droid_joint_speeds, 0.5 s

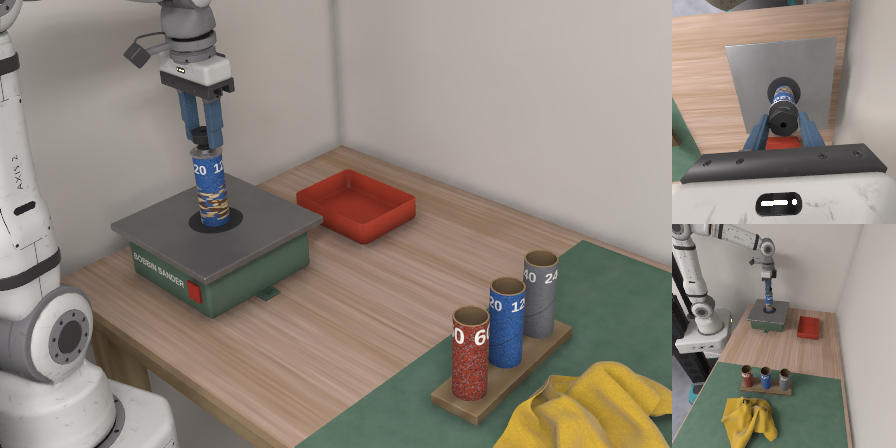R joints 0 -2 112 0 70 -163, 443 -1 233, 0 0 -100, 30 95 0, 42. Torso joints 378. Camera -553 -755 773, 76 42 -50, 45 -89 -6

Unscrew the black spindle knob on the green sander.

[0.00, 0.01, -0.01, 0.00, 0.01, 1.25, 0.58, 0.000]
